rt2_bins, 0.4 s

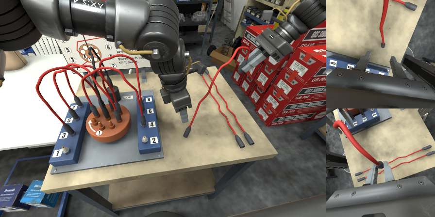R 533 -387 227, 12 54 -83, 98 -20 1, 18. L 436 -134 141, 0 -24 -97, -100 -6 1, 56. Base. Head -10 48. Camera 128 -15 512, 66 -12 -74, -18 -98 0

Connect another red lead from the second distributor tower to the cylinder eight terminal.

0 128 128 128 129 128 127 255 128 128 127 128 128 128 125 128 128 128 128 128
